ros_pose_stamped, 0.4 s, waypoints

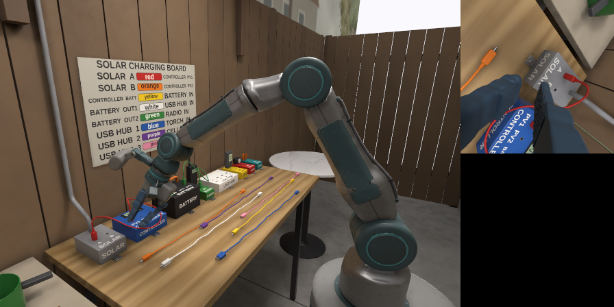R 601 334 122, 36 39 -85, 72 46 52, 22. Base. Camera -72 662 513, 64 -72 -27, -74 -67 0
pose: {position: {x: 0.6006, y: 0.3344, z: 0.1220}, orientation: {x: 0.444, y: 0.853, z: 0.267, w: 0.069}}
gripper: {position: 0.0215}
base: {forward: 0.0000, left: 0.0000, turn_left: 0.000}

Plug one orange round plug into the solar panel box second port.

pose: {position: {x: 0.5904, y: 0.3425, z: 0.1211}, orientation: {x: 0.256, y: 0.947, z: 0.192, w: 0.032}}
base: {forward: 0.0000, left: 0.0002, turn_left: 0.000}
